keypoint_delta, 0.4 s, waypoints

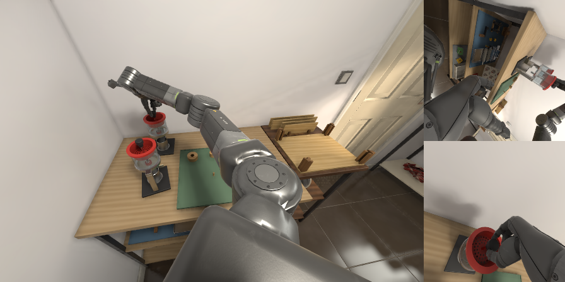R -306 363 654, -2 100 1, 12 0 99, 13, tips 14 26 124, 15 64 125, 6 44 65, -9 40 58, -21 40 53. L -259 531 -5, 45 -42 79, 8 -86 -50, 96, tips 15 12 123, 21 -106 124, 4 -106 125, -13 -107 122, -28 -104 102. Base. Head -63 41. Camera 1482, 0 65 76, 100 0 0

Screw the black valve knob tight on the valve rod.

R499502499495499515510499484t502507498i501493498m500501498r500501499l500501499 L499500500500500501500500501 B500500500
